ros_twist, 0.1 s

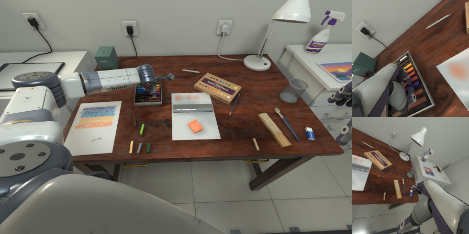R 449 -168 1080, 0 0 -100, 100 0 0, 96, tips 15 -12 123, 21 106 124, 4 106 125, -13 107 122, -28 104 102. L 591 423 765, -1 0 -100, -82 -57 1, 0, tips 18 -35 106, 19 -55 108, 6 -44 67, -10 -41 59, -22 -40 54. Base. Camera 117 36 1324, 55 30 -78, 47 -88 0

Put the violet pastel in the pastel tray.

right_twist: {linear: {x: 0.000, y: 0.000, z: 0.000}, angular: {x: 0.00, y: 0.00, z: 0.00}}
right_gripper: {position: 0.096}
right_thumb: {thumb_x: 0.000, thumb_y: 0.000, thumb_z: 0.000}
right_index: {index_x: 0.000, index_y: 0.000, index_z: 0.000}
right_middle: {middle_x: 0.000, middle_y: 0.000, middle_z: 0.000}
right_ring: {ring_x: 0.000, ring_y: 0.000, ring_z: 0.000}
right_little: {little_x: 0.000, little_y: 0.000, little_z: 0.000}
left_twist: {linear: {x: 0.007, y: 0.003, z: -0.005}, angular: {x: 0.00, y: 0.00, z: 0.00}}
left_gripper: {position: 0.000}
left_thumb: {thumb_x: 0.000, thumb_y: 0.000, thumb_z: 0.000}
left_index: {index_x: 0.000, index_y: 0.000, index_z: 0.000}
left_middle: {middle_x: 0.000, middle_y: 0.000, middle_z: 0.000}
left_ring: {ring_x: 0.000, ring_y: 0.000, ring_z: 0.000}
left_little: {little_x: 0.000, little_y: 0.000, little_z: 0.000}
cmd_vel: {linear: {x: 0.000, y: 0.000}, angular: {z: 0.00}}
